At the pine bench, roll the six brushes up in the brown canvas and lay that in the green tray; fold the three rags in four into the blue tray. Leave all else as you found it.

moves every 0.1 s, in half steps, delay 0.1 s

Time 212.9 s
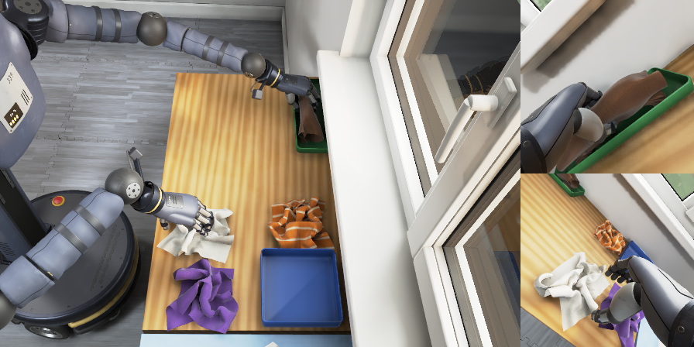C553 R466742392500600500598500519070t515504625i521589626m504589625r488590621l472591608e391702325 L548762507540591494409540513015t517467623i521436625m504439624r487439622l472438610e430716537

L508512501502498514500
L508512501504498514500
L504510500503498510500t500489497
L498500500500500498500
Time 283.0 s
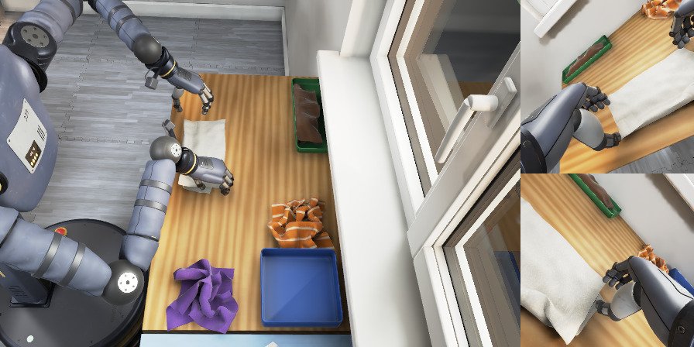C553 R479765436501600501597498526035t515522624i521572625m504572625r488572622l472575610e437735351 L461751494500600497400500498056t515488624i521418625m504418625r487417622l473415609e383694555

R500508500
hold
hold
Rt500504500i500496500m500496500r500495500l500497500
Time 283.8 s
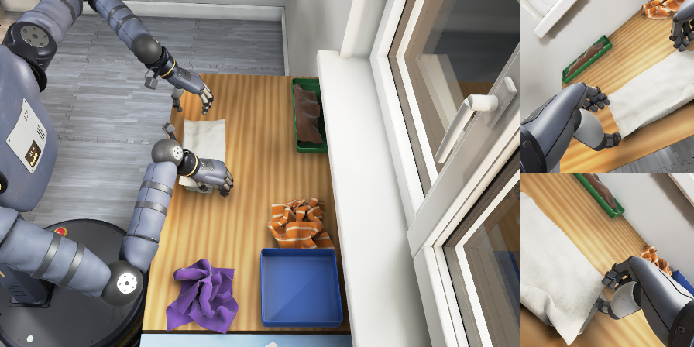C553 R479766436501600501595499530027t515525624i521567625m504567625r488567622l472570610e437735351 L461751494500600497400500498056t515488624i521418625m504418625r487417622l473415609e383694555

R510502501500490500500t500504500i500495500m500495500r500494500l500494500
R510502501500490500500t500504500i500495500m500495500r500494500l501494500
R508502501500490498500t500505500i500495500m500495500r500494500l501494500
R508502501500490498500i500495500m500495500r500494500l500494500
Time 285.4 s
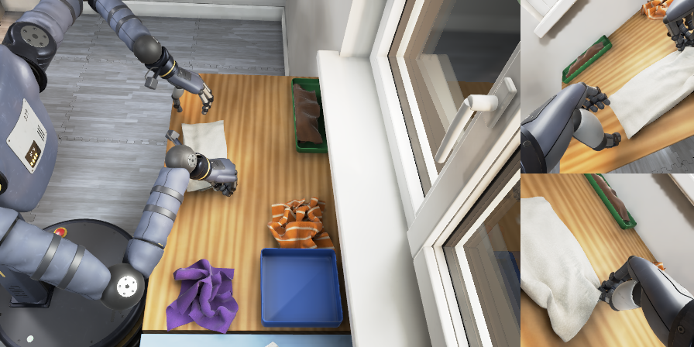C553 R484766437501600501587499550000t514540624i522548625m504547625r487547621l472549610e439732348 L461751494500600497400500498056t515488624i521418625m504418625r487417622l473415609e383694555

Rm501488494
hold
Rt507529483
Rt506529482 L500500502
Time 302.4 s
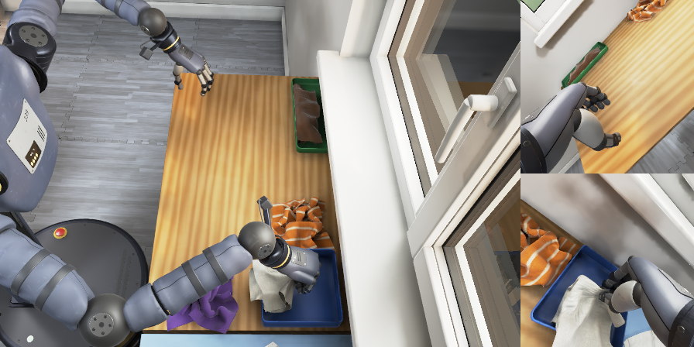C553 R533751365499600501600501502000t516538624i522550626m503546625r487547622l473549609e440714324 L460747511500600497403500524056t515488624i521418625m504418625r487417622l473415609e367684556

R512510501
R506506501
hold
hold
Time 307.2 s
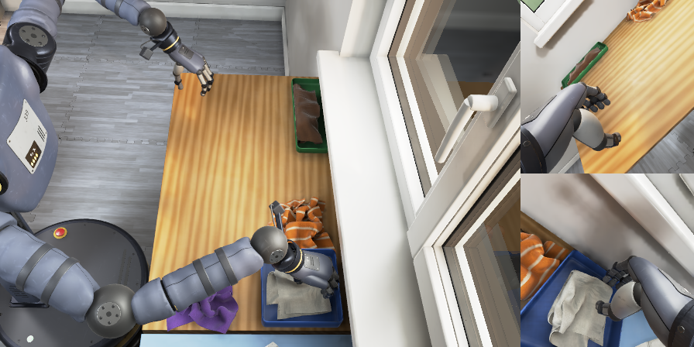C553 R540750362503600499600497501038t514521624i521573625m504574625r487574622l472576609e442712328 L460747511500600497403500524056t515488624i521418625m504418625r487417622l473415609e367684556

R471472475500496502500i500502500m500502500r500502500
R472472469500492504500t501496500i500503500m500503500r500503500l500504500
R474470465500490504500i500503500m500503500r500503500
R476472464499492506500t500497500i500503500m500503500r500503500l500503500
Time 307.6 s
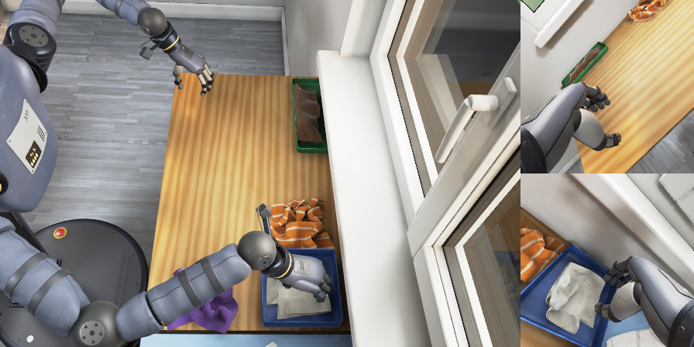C553 R533744356503600500600497505045t515517624i521577625m504577625r487577622l472580609e438711319 L460747511500600497403500524056t515488624i521418625m504418625r487417622l473415609e367684556

R481478472498494504500t500498500
R486486481500494504500
R493494491
hold
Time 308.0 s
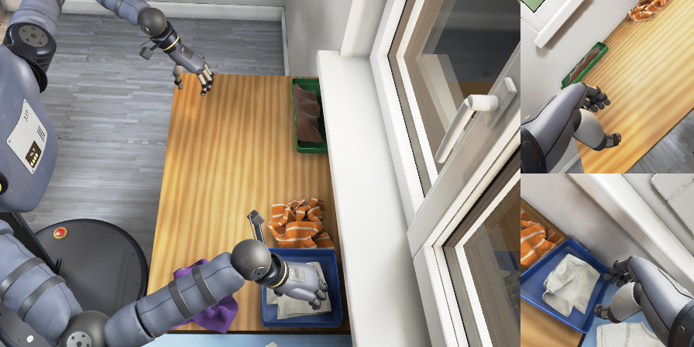C553 R529739351500600500599501510050t515515624i521579625m504579625r487579622l472582609e435709314 L460747511500600497403500524056t515488624i521418625m504418625r487417622l473415609e367684556

hold
R500500502500496498500
R498502504498490498500
R497504508496480498500
R496506515496472498500l501499500
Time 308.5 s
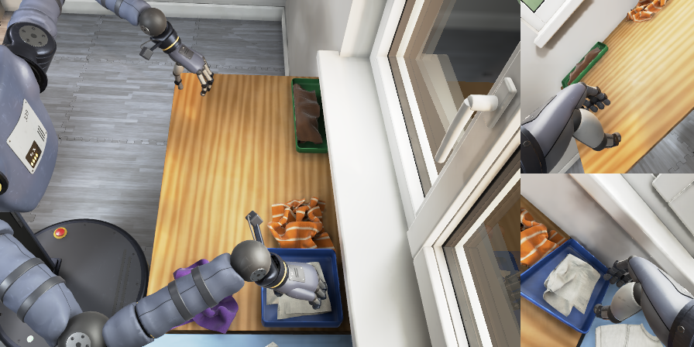C553 R529739351500600499599500514050t515514624i521579625m504579625r487580622l472582609e435709314 L460747511500600497403500524056t515488624i521418625m504418625r487417622l473415609e367684556

R494506519496468496500
R494506519495464494500
R494506517495462494500
R494506517495462494500t500502500
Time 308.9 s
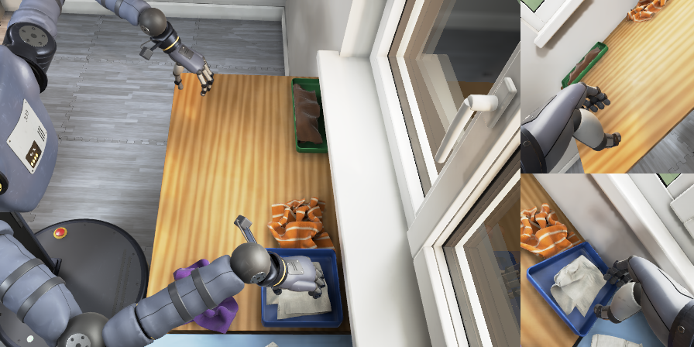C553 R528741355503600496593498537050t515514624i521579625m504579625r487580622l473581609e434710313 L460747511500600497403500524056t515488624i521418625m504418625r487417622l473415609e367684556

R494506519495462494500t500501500m500499500
R494506519495464494500
R494506517495464494500
R492506517497462494500t500501500r500499500
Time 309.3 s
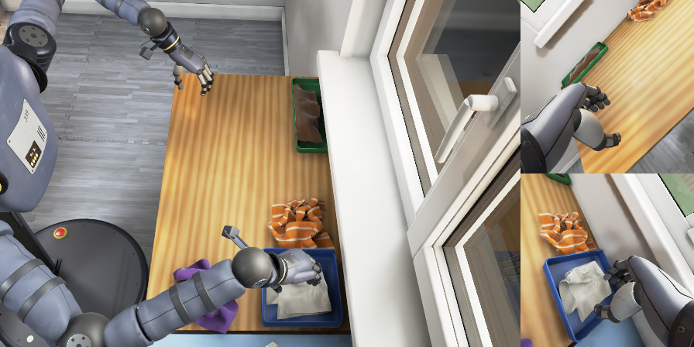C553 R527742358509599494578497562049t515515624i521579625m504579625r487580622l473581609e434711314 L460747511500600497403500524056t515488624i521418625m504418625r487417622l473415609e367684556

R492508517497462494500t500501500i500499500
R494508517497464494500t500501500
R494506519499464494500t500499500e505500508
R494506517499462494500t500501500l500499500e507498509
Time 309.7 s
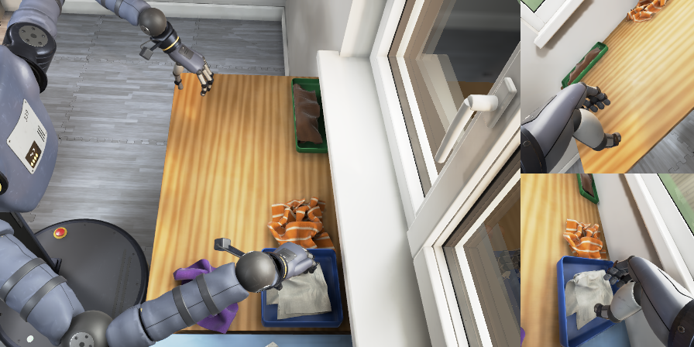C553 R526744362515599495557495582048t515516624i521578625m504578625r487579622l473581609e435712316 L460747511500600497403500524056t515488624i521418625m504418625r487417622l473415609e367684556

R494506517499462492500t499500500
R494506517499464492500t500501500
R494508515499464494500t500499500
R494506515501464494500t500501500r500499500
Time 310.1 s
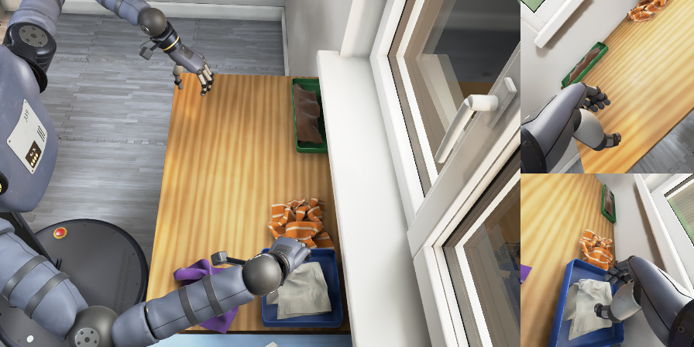C553 R525745366522598500531493595047t515516624i521578625m504578625r487579622l473580609e437713318 L460747511500600497403500524056t515488624i521418625m504418625r487417622l473415609e367684556

R494506517501466494500t500501500i500499500m500499500
R493506513501468494500t500501500
R497502510502476496500
R499502506500486498500
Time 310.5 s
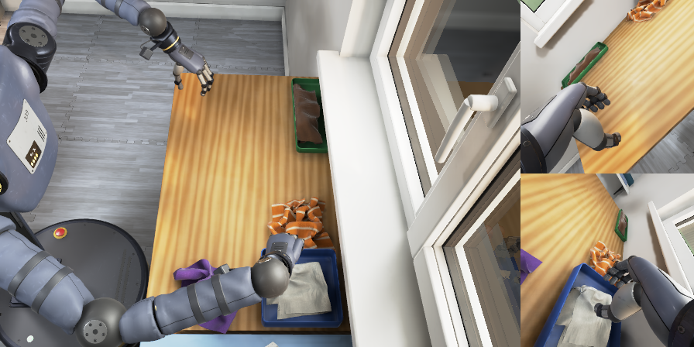C553 R524746370525596507505492600046t515517624i521577625m504578625r487578622l473580609e439713322 L460747511500600497403500524056t515488624i521418625m504418625r487417622l473415609e367684556

hold
hold
hold
R500514498t500499500i500501500m500501500r500501500
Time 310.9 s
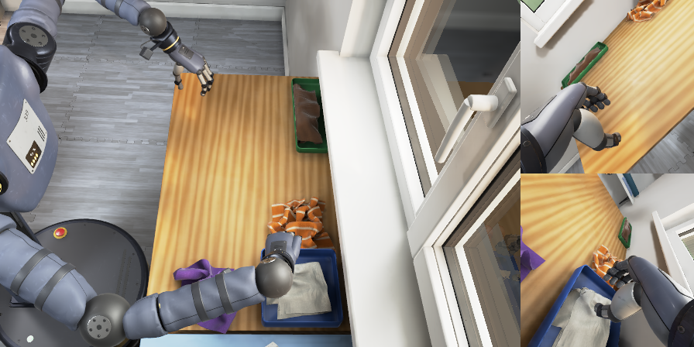C553 R523747371526596508499492600046t515517624i521577625m504577625r487578622l473580609e440713324 L460747511500600497403500524056t515488624i521418625m504418625r487417622l473415609e367684556

R500528496t500498500i500502500m500502500r500502500l500501500
R500544496
R500550496502500500500
R500548498l500501500
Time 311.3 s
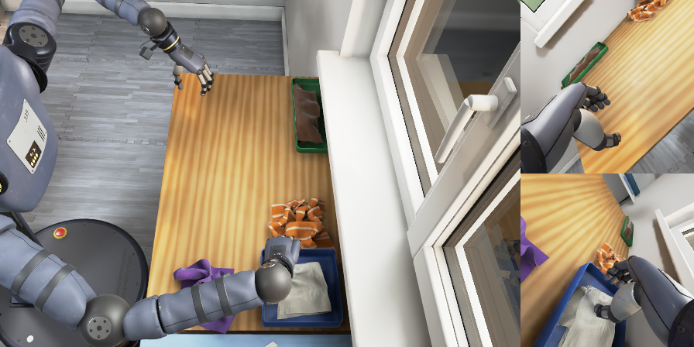C553 R523752370526596508499492600049t515515624i521579625m504579625r487579622l473581609e439715324 L460747511500600497403500524056t515488624i521418625m504418625r487417622l473415609e367684556

R500538500
R500526500
R500518500
R500508500
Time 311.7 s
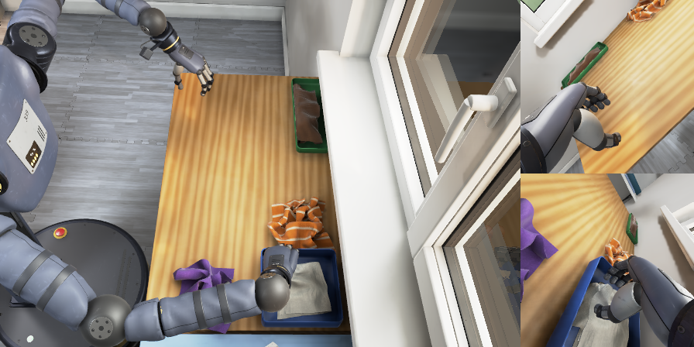C553 R523761370526596509499491600049t515515624i521579625m504579625r487580622l473582609e438719326 L460747511500600497403500524056t515488624i521418625m504418625r487417622l473415609e367684556

hold
hold
Rt500505500i500495500m500495500r500495500l500496500
hold
R500500500t500505500i500495500m500495500r500495500
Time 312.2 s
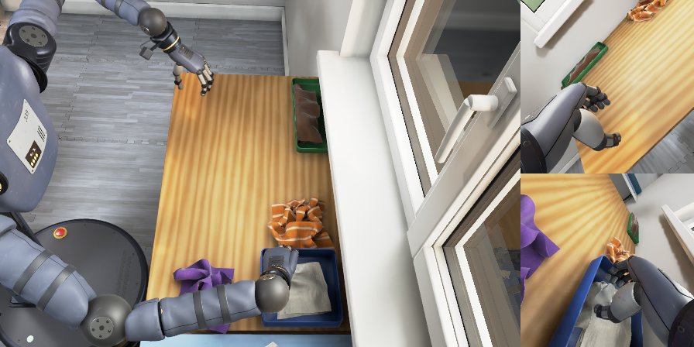C553 R523762370526596509499491600048t515516624i521578625m504578625r487579622l473581609e438719326 L460747511500600497403500524056t515488624i521418625m504418625r487417622l473415609e367684556

Rt500504500i500496500m500495500r500494500l500496500
Rt500504500i500496500m500495500r500494500
Rt500504500i500496500m500495500r500494500l500496500
Rt500504500i500496500m500495500r500494500l500496500
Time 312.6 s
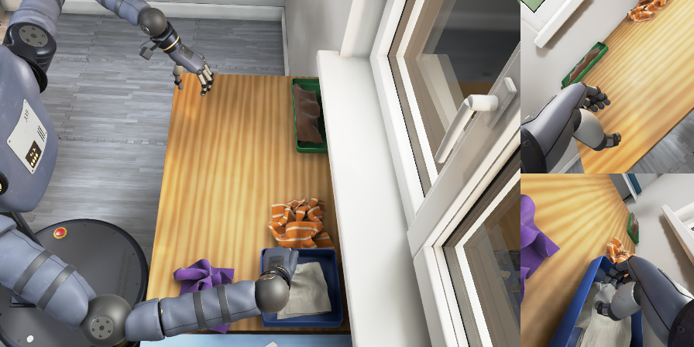C553 R523762370526596509499491600035t515521624i521572625m504571625r487571622l472576609e438719326 L460747511500600497403500524056t515488624i521418625m504418625r487417622l473415609e367684556

Rt500504500i500496500m500495500r500494500l500496500
Rt500504500i500496500m500495500r500494500l500496500
Rt500505500i500496500m500495500r500494500l500495500
Rt500505500i500496500m500495500r500494500l500495500
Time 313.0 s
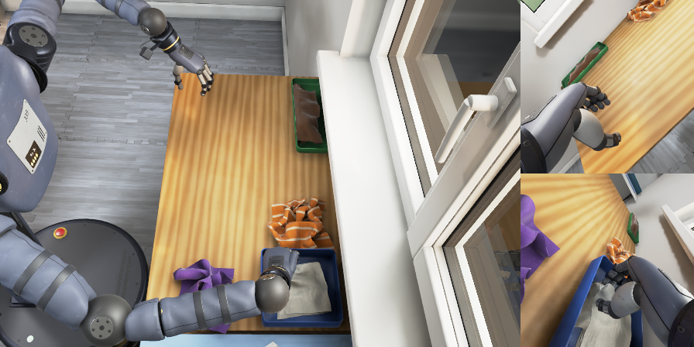C553 R523762370526596509499491600025t515526625i521567625m504565625r487564622l472571609e438719326 L460747511500600497403500524056t515488624i521418625m504418625r487417622l473415609e367684556

Rt500505500i500496500m500495500r500494500l500495500
Rt500505500i500496500m500495500r500494500l500494500
Rt500505500i500496500m500494500r500494500l500494500
Rt500505500i500496500m500494500r500494499l500494500
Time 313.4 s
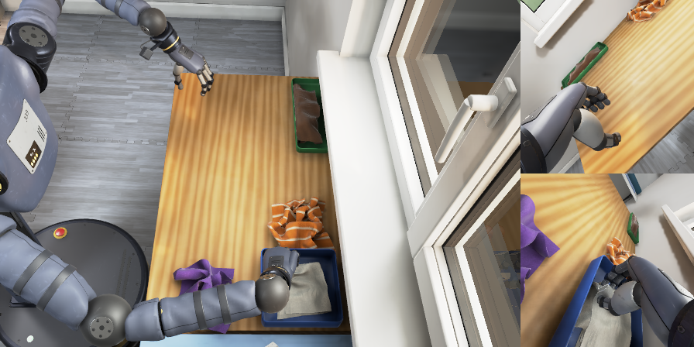C553 R523762370526596509499491600014t515532625i521562625m504559626r487556622l472564610e438719326 L460747511500600497403500524056t515488624i521418625m504418625r487417622l473415609e367684556

Rt500505500i500496500m500494500r500494499l500494500
Rt500505500i500495500m500494500r500494500l500494500
Rt500505500i500495500m500494500l501494500
Rt500506499i500495500m500494499l501494500
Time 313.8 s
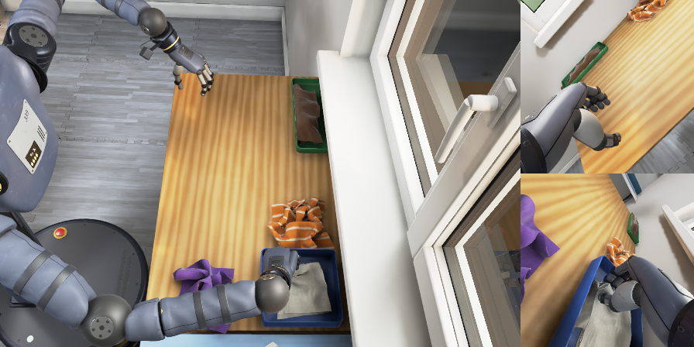C553 R523762370526596509499491600003t515537625i521557625m504552626r487549622l472557610e438719326 L460747511500600497403500524056t515488624i521418625m504418625r487417622l473415609e367684556

Rt500508499i500494500l500494500
Rt500505499i500493499
Rt500504499i500492498
Rt501514496m501495498
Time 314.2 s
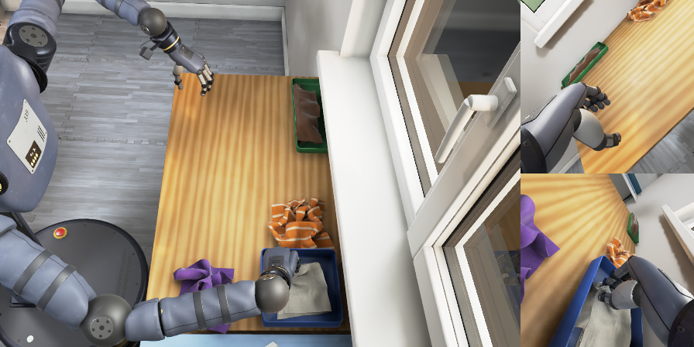C553 R523762370526596509499491600000t515537626i521554627m504550627r487547622l472550610e438719326 L460747511500600497403500524056t515488624i521418625m504418625r487417622l473415609e367684556

Rt502529488i498486494m501491495
Rt505542479i497479490m501487493
Rt505544476i498477489m501486492
Ri499477488m501485492
hold
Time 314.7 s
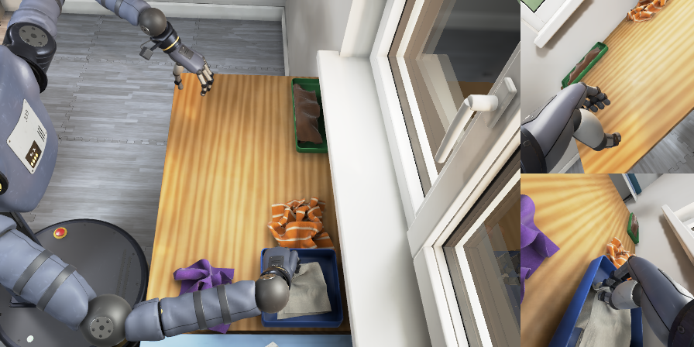C553 R523762370526596509499491600000t516538626i522553626m507551627r487547622l472549610e438719326 L460747511500600497403500524056t515488624i521418625m504418625r487417622l473415609e367684556

Rt505543476
hold
Ri498475488
hold
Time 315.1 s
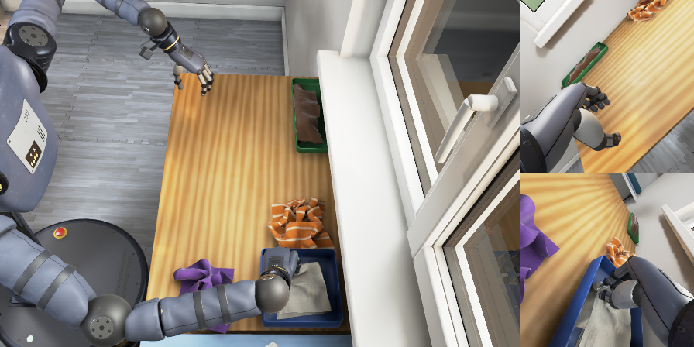C553 R523762370526596509499491600000t516541625i521555627m502549627r487547622l472549610e438719326 L460747511500600497403500524056t515488624i521418625m504418625r487417622l473415609e367684556

hold
Rt504538478
hold
hold
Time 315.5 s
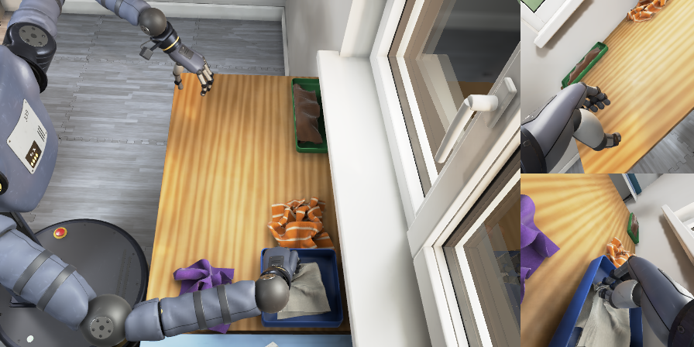C553 R523762370526596509499491600000t517543624i522556627m503547626r487547622l472549610e438719326 L460747511500600497403500524056t515488624i521418625m504418625r487417622l473415609e367684556

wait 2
R500492500 L500500496500502500500
R500484498500500502500 L501500490500502498500i500501500m500501500r500501500l500501500
R502470498502502504500 L502500482500504496500
R504458498504502504500 L501500476499508494500t500498500m501500500l500501500
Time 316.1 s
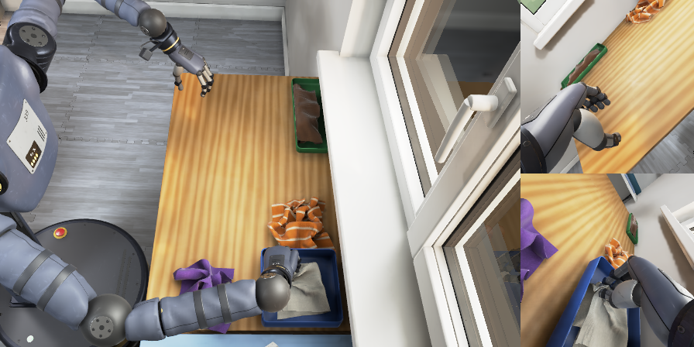C553 R523760370525596509499491600000t517543624i522556627m503547626r487547622l472549610e439719326 L460747509501600496403501525056t515488624i521418625m504418625r487417622l473415609e368684556

R504450498505502506500e510472497 L503500472499510494500t500499500m500501500
R504446496505504508500e510470497 L503500470499508494500m500500501r500501500l500501500
R504446496505508510500e510472499 L503498470499508492500i500501500m500501500
R504450496505510511500 L503498470497508492500t500499500r500501500l500501500
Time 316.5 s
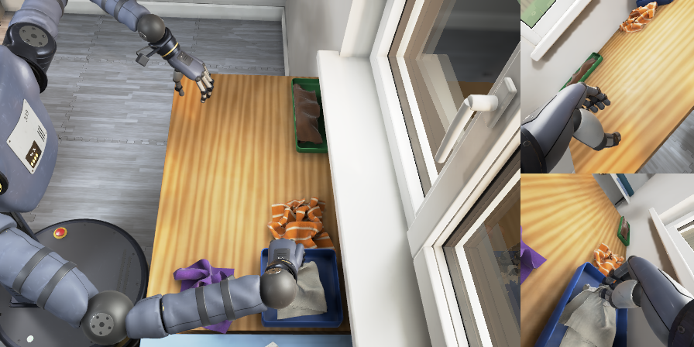C553 R524749369521597512503487599000t517543624i522556627m503547626r487547622l472549610e441713325 L461747503505600496405506532054t515488624i521419625m504418626r487418622l473416609e369685556

R506452495508516515500 L503500470497508494500t501494500i500503500m500502499
R506454495510520519500 L505502469499510494500t500499500i500501500m499500500r500501500l500501500
R507454493510520519500 L505500469499510492500t500496500i500503500m500502500
R507454491510522519500 L503498472497508492500t500501500i500501500m500500501r500501500l500501500
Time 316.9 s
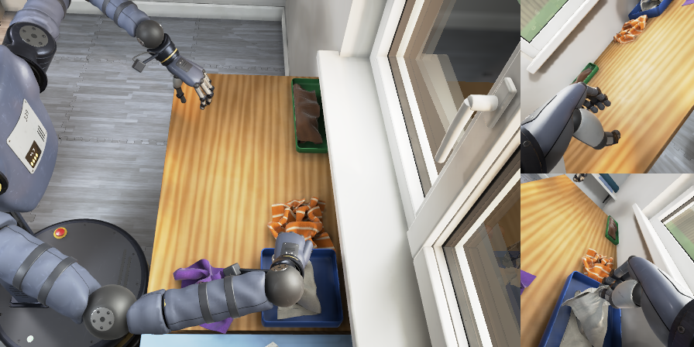C553 R525738369510598517517482597000t517543624i522556627m503547626r487547622l472549610e443708326 L462747496510599494408511538050t515485624i521421625m504419625r487419622l473418609e372687556

R507454491510522519500 L503498470497508492500m500501500r500501500
R505454491512520519500 L503500470497508494500m500501500r500501500
R505456493514520519500 L503502470497508494500r500501500
R505454493514520517500 L503500470497510492500t500499500r500501500l500501500
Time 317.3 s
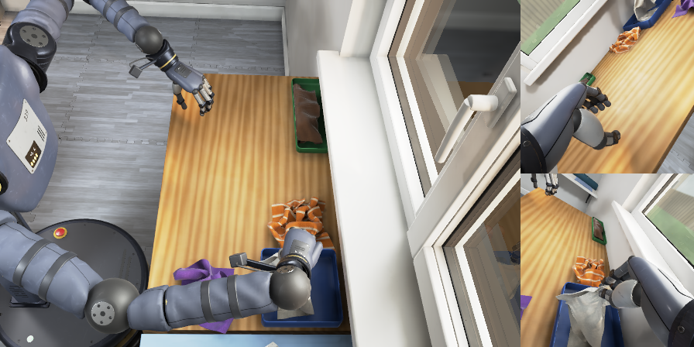C553 R526728367499597524535477591000t517543624i522556627m503547626r487547622l472549610e444703327 L463747489515599492412517543049t515485624i521422625m504421625r488420622l473418609e375688556

R501454494514520517500 L501500470497510492500m500501500
R497450492516520516500 L499502472497508492500r500501500
R493448493518522514500 L497504470497510492500
R491448495518522514500e485500471 L495504470495510492500t500499500i500501500r500501500l500501500
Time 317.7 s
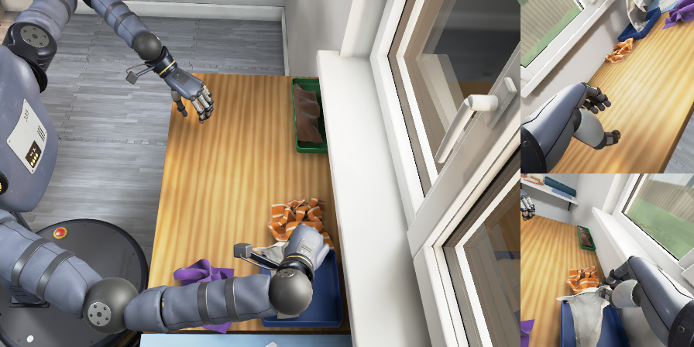C553 R526717366492593536552473581000t517544624i522556627m503547626r487547622l472549610e445700326 L463747483520597488416523549048t515484624i521422625m504422625r488421622l473419609e377690556

R489450495520520514500e487498471 L495504470495510492500
R488446497522520514500e485500471 L495506470495510492500
R488448497521520512500 L495506470495510492500m500501500
R488448497521518510500 L495506470495510492500r500501500
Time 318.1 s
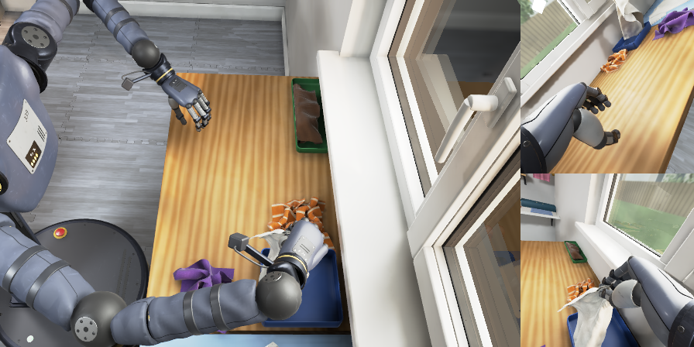C553 R523705366490585551567468567000t517544624i522556627m503547626r487547622l472549610e441700319 L462748476524596483422530555047t515484624i521422625m504422625r488422622l473420609e379692556

R488448497521518510500 L493506473493510495500
R484452500519518508500 L493504473493510495500l500501500
R475462513517514504500 L495504470495510492500i500501500
R467468526512510501500 L495506470495510492500
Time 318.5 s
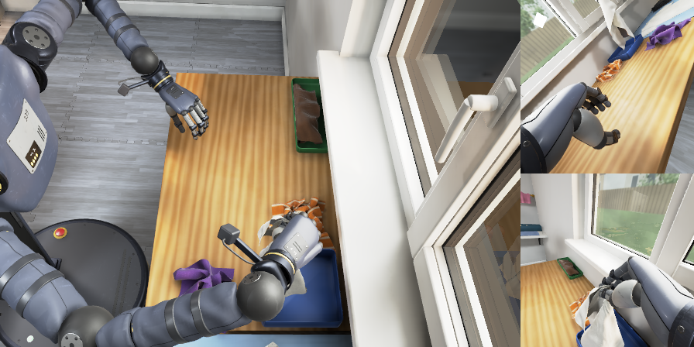C553 R520694366493576565577464552000t517544624i523556627m503547626r487547622l472549610e437702314 L461749469527593477428536559046t515483624i521422625m504423625r488422622l473420609e381694555

R458480539508504499500 L495506474493510495500t500495500i500502500m500501500
R451486548 L495504476493508495500t500499500i500501500
R447490552504500498500e477510476 L496502482495506494500
R448492554 L499502488
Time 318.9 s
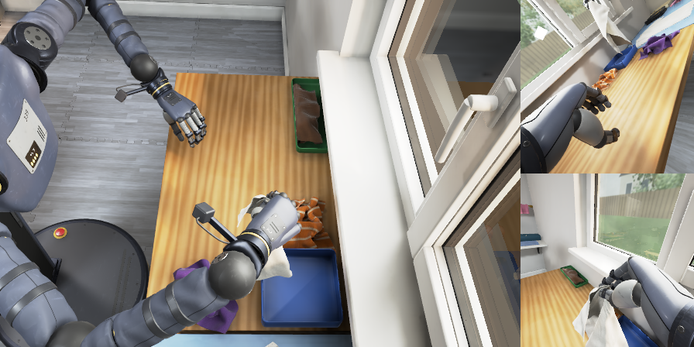C553 R511690376495573569579461547000t517544624i523556627m503547626r487547622l472549610e432706308 L460751463530591471434541562043t515481624i521424625m504424625r488422622l473421609e383697555

R452494556502500498500 L499500494500502498500t500501500
R460498559502500498500 L500500498
R471506566502500498500
R481512568
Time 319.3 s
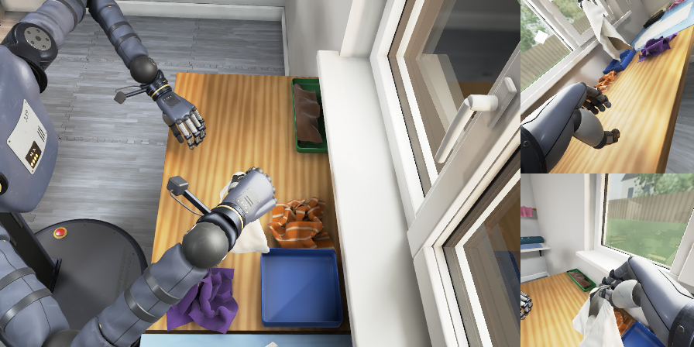C553 R501689388497572570578458547000t517544624i523556627m503547626r487547622l472549610e428707305 L460751462531590470435543563044t515482624i521424625m504424625r488422622l473421609e384699555

R489516568
R495516561
R497512547
R497508528
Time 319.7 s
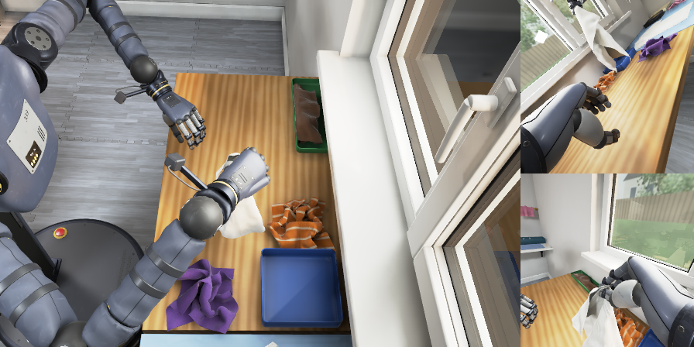C553 R499692403497572570578458547000t517544624i523556627m503547626r487547622l472549610e432709310 L460751462531590470435543563044t515482624i521424625m504424625r488422622l473421609e384699555

hold
R500500502
hold
R500500500
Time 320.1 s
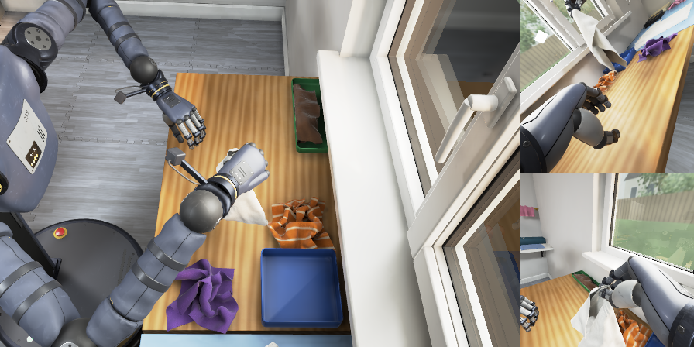C553 R499693405497571570578458546000t517544624i523556627m503547626r487547622l472549610e433710311 L460751462531590470435543563044t515482624i521424625m504424625r488422622l473421609e384699555

hold
hold
hold
hold
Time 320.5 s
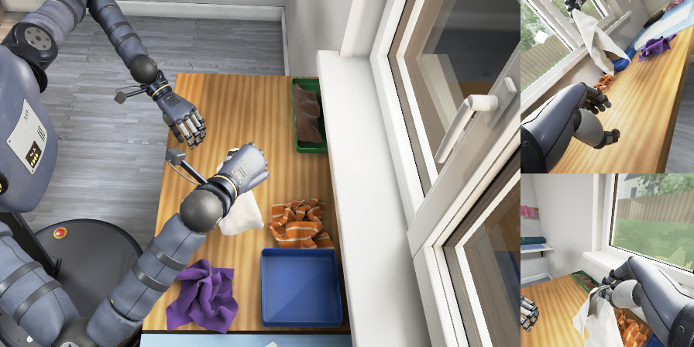C553 R498693405497571570578458546000t517544624i523556627m503547626r487547622l472549610e433710311 L460751462531590470435543563044t515482624i521424625m504424625r488422622l473421609e384699555

hold
hold
hold
hold
